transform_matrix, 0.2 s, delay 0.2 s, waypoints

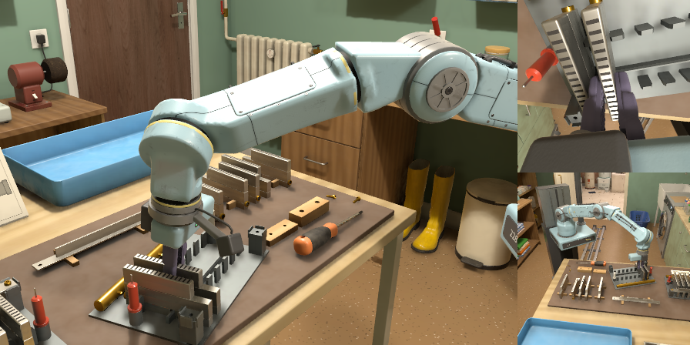R 762 205 74, 12 -4 -99, -32 -95 0, 11. Base. Camera 616 791 476, 4 -92 -40, -100 -5 1
matrix: 0.940 -0.320 0.121 0.762 -0.318 -0.947 -0.040 0.205 0.127 -0.001 -0.992 0.074; gripper: 0.011
base: 0.000 0.000 0.000

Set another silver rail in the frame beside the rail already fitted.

matrix: 0.939 -0.320 0.129 0.762 -0.318 -0.947 -0.039 0.205 0.135 -0.005 -0.991 0.073; gripper: 0.021
